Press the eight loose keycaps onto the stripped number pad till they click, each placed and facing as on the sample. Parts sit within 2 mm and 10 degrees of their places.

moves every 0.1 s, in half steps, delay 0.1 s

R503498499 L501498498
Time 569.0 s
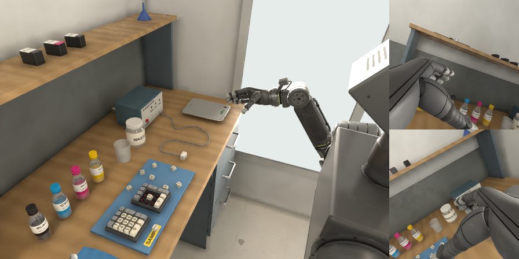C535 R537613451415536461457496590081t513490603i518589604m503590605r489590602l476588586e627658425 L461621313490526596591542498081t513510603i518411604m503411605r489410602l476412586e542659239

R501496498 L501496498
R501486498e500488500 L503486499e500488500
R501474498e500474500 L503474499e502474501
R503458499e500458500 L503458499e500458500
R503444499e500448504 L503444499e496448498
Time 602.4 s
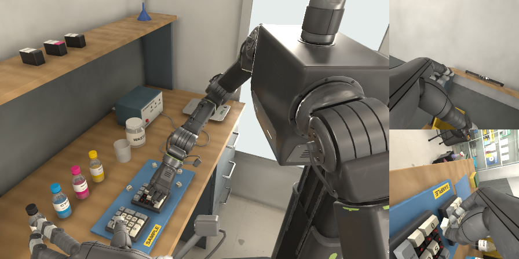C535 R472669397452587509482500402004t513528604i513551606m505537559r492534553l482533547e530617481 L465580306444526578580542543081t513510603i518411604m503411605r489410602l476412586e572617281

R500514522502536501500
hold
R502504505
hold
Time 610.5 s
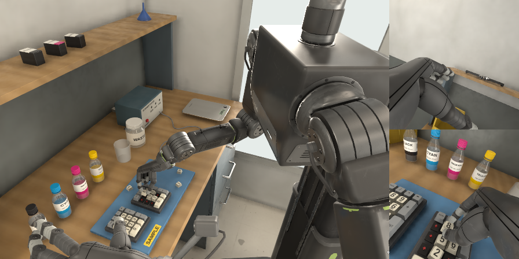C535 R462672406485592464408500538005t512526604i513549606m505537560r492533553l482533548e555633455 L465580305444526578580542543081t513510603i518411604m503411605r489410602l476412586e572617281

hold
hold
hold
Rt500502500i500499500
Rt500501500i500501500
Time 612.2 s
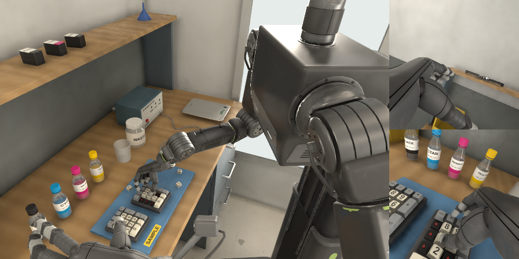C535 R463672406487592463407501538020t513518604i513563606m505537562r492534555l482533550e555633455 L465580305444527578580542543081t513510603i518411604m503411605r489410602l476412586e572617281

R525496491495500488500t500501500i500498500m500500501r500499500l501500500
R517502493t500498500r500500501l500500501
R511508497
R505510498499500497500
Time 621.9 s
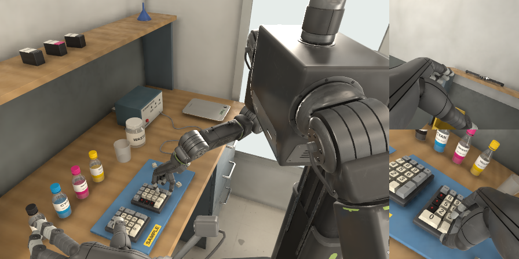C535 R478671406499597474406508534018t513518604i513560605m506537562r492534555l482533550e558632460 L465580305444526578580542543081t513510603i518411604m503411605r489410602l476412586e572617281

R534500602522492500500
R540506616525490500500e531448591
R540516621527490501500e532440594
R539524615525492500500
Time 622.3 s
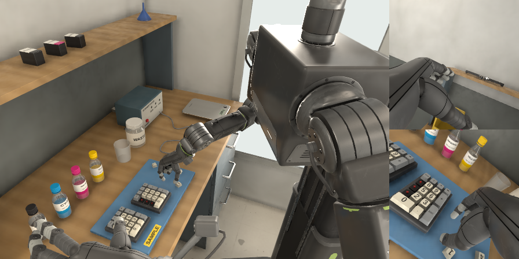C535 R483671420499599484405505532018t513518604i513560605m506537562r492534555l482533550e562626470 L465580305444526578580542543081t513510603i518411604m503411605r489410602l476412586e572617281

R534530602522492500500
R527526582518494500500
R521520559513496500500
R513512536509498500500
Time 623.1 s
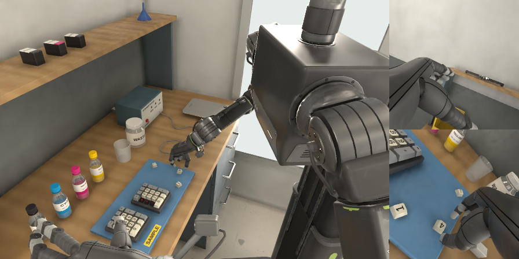C535 R490677442500600500404500527018t513518604i513560605m506537562r492534555l482533550e568615484 L465580306444527578580542543081t513510603i518411604m503411605r489410602l476412586e572617281

R501506494500498500500t500502500i500498500
R499512488t500505500i500496500
R499514488i500496500
R500512491500498500500t500504500i500495500
R500508496t500504500i500495500
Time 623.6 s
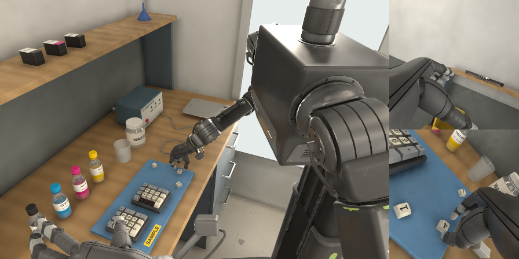C535 R490678441500600500403500526013t513522604i513557605m506537562r492534555l482533550e568616483 L465580306444527578580542543081t513510603i518411604m503411605r489410602l476412586e572617281

R501504498t500504500i500495500
Rt500504500i500495500
Rt500504500i501495500
Rt500502500i500498500
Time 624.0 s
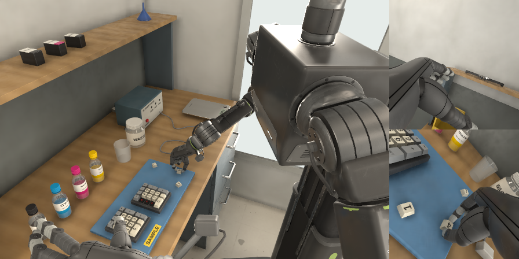C535 R489679440500600500403500525006t513526604i513551605m506537562r492534555l482533550e568617482 L465580306444527578580542543081t513510603i518411604m503411605r489410602l476412586e572617281

Rt500502499i500497499m500500499r500500499l500500499
Rm500500498r500500498
Rl501500498
Rt500503499m500500498
R502492501
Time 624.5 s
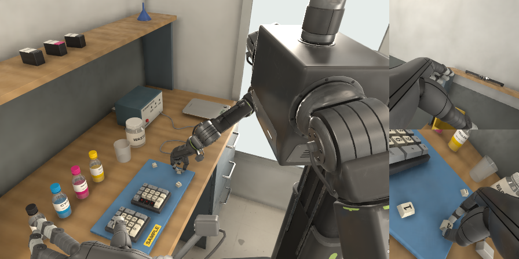C535 R489679440500600500403500525005t513526604i513550605m506537561r492534554l482533549e568617482 L465580306444527578580542543081t513510603i518411604m503411605r489410602l476412586e572617281

R500482500500496500500
R495466493500482500500
R491454484500464500500
R484446471500440500500
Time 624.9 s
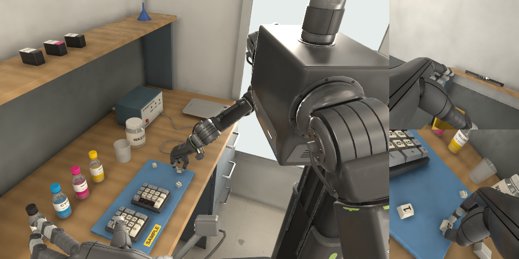C535 R489677440500600500403500523005t513527604i513550605m506537560r492534553l483533548e568616484 L465580306444526578580542543081t513510603i518411604m503411605r489410602l476412586e572617281

R479448462498420499500e421438573
R474462455498406499500
R472478454498400499500
R474490455498398499500
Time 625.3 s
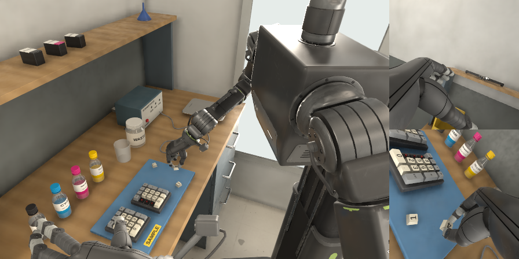C535 R486669434500600500401500485005t513527604i513550605m506537560r492534553l483533548e557608494 L465580306444526578580542543081t513510603i518411604m503411605r489410602l476412586e572617281

R474494455498398499500
R472496454498398499500
R471496456497398501500
R470496455497398501500
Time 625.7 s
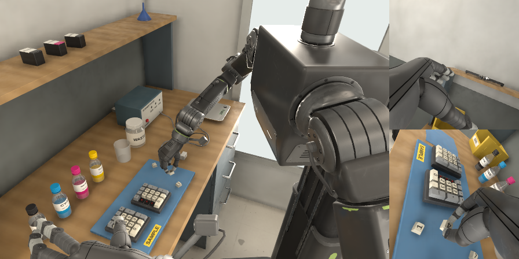C535 R482668426501600501424501435005t513527604i513550605m506537560r492534553l483533548e541601498 L465580306444527578580542543081t513510603i518411604m503411605r489410602l476412586e572617281

R470496455497396501500
R469496452497396501500
R470496450497396501500
R471496448497396501500
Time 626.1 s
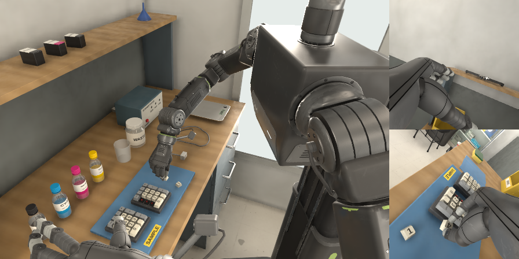C535 R477669419500600501471501404005t513527604i513550605m506537560r492534553l483533548e525599495 L465580306444527578580542543081t513510603i518411604m503411605r489410602l476412586e572617281

R473494448498396499500
R472494449498396499500
R472496449498396499500
R472496449498396499500e400498398
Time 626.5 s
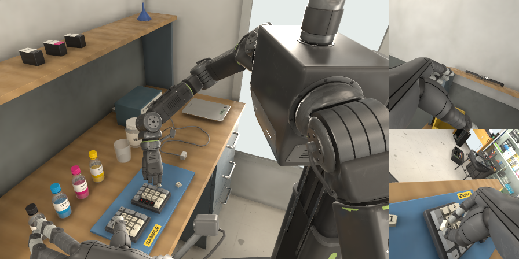C535 R472668411500600501527501404005t513527604i513550605m506537560r492534553l483533548e511603484 L465580306444527578580542543081t513510603i518411604m503411605r489410602l476412586e572617281

R474498450498398499500e391472393
R475504453500406500500e394456392
R478512461502416501500e409452393
R481514472502434501500e431460407
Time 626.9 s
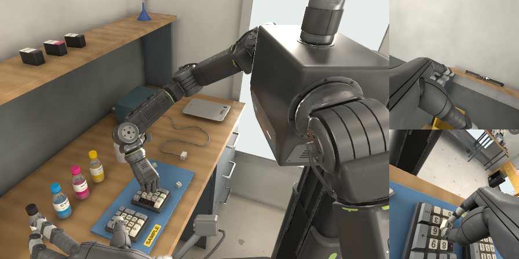C535 R468669403501600499574499433005t513527604i513550605m506537560r492534553l483533548e495601468 L465580306444527578580542543081t513510603i518411604m503411605r489410602l476412586e572617281

R485512481502452501500t501502500m500500499r500500499e452470427
R492506489500472500500e472480454
R496502495499486502500
hold
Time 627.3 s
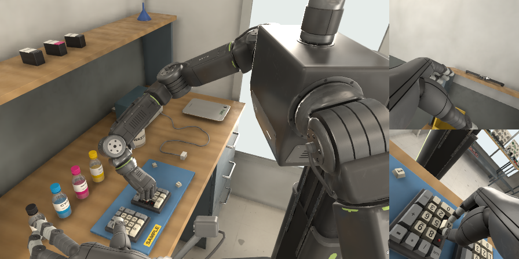C535 R465671399501600500591500458005t513526604i513550605m506537559r492534553l483533548e486595456 L465580305444526578580542543081t513510603i518411604m503411605r489410602l476412586e572617281

R502500501
Rt500504499i500497499
hold
hold
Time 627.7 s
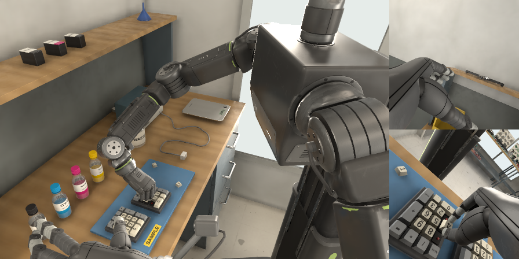C535 R465671399500600500592500461005t513526604i513550605m506537559r492534553l483533548e486595455 L465580306444527578580542543081t513510603i518411604m503411605r489410602l476412586e572617281

R502504501500498500500
R503508499e496498491
R504510500e492496489
R503512499500498500500e493494487
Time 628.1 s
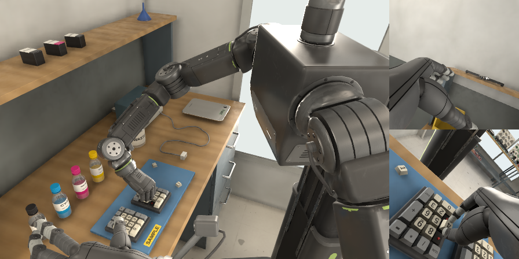C535 R465672399500600500592500461005t513527604i513550605m506537559r492534553l483533548e486595454 L465580305444526578580542543081t513510603i518411604m503411605r489410602l476412586e572617281

R502512501e493494487
R501512503e495496488
R502512501e495496488
R504510502e496496491
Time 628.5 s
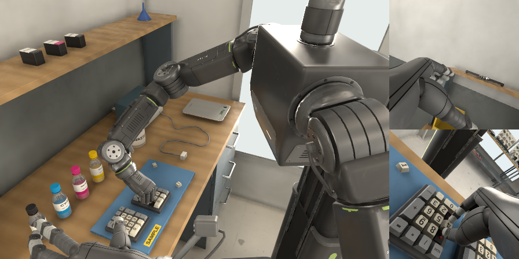C535 R465674399500600500593500462005t513527604i513550605m506537559r492534553l483533548e484594452 L465580305444527578580542543081t513510603i518411604m503411605r489410602l476412586e572617281

R504508502
hold
hold
hold
R502502501t500503500i500498500
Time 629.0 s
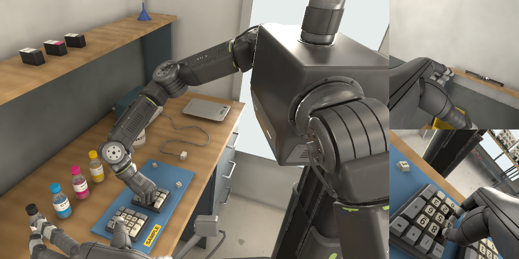C535 R465675399500600500592500462005t513526604i513550605m506537559r492534553l483533548e484593452 L465580305444526578580542543081t513510603i518411604m503411605r489410602l476412586e572617281

R502496501t500501500i500499500e495492497
R502486501t500499500i500501500e491482500
R502476505t500499500i500501500e492472511
R503476524495510502500t500498500i500502500e501476541
R504480552487520507500t500496500i500505500m500500501e517480579
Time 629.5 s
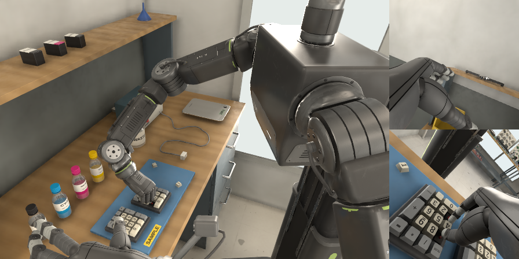C535 R465673399500600500592500462007t513525605i513550605m506537559r492534553l483533548e483590454 L465580305444526578580542543081t513510603i518411604m503411605r489410602l476412586e572617281

R504488586478534511500t500493500i500509500m500500502r500500502l500500501e545492621
R504494613471544516500t500495500
R506498630469550520500m500500502l500500502
R505500636469552524500r500500501
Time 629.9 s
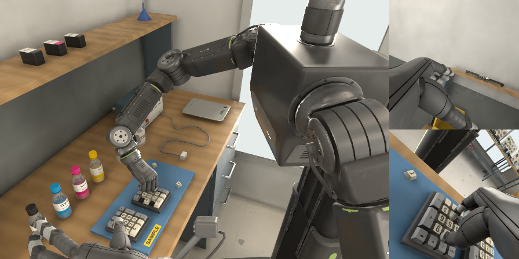C535 R465671409494599491586500449016t513519605i513558605m506537560r492534554l482533549e488588469 L465580305444526578580542543081t513510603i518411604m503411605r489410602l476412586e572617281

R507506637470554527500
R506516634472554528500e614492605
R506526625476550528500e604492582
R506532614482544526500
